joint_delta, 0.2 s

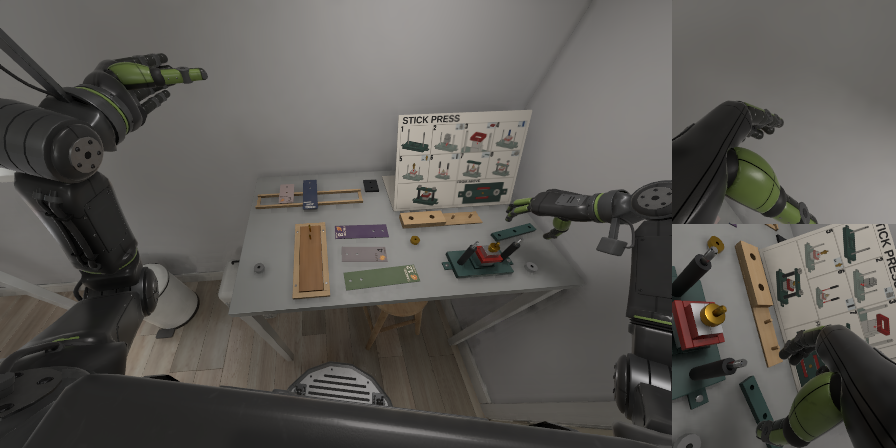R joints 25 46 10 87 65 -86 -60, 511 -458 124, 23 -19 -95, 65 76 1, 74, tips 15 4 124, 23 92 126, 7 93 125, -10 40 66, -21 40 59. L joints 38 35 8 137 25 -88 111, 492 299 457, 85 -53 -5, -53 -85 4, 96, tips 15 12 123, 21 -106 124, 4 -106 125, -13 -107 122, -28 -104 102. Torso joints 464. Base. Camera 98 7 578, 63 6 -77, 10 -100 0

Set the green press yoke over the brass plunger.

R595476448346438525575491t500505500i500496500m500495500r500500500l499500499 L500500501501501499500500 B500500500
